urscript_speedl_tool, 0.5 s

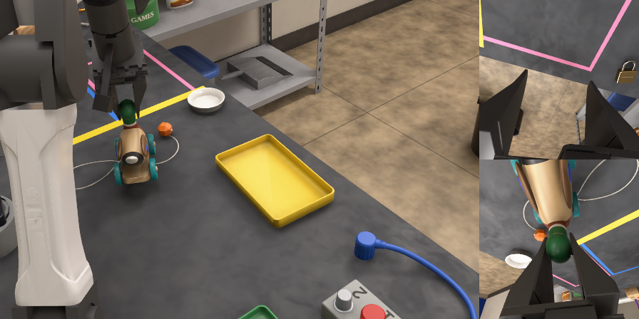R -199 470 699, -4 97 24, -99 0 -17, 26. L -248 432 1042, 4 100 1, -67 2 74, 75. Camera 578, -3 64 77, 100 4 0

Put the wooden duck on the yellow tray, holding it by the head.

speedl(in_tool([0.071, -0.190, -0.062, -0.07, 0.00, -0.30]), a=5) # right
rq_move(199) # right
speedl(in_tool([0.000, 0.000, 0.000, 0.00, 0.00, 0.00]), a=5) # left
rq_move(0) # left
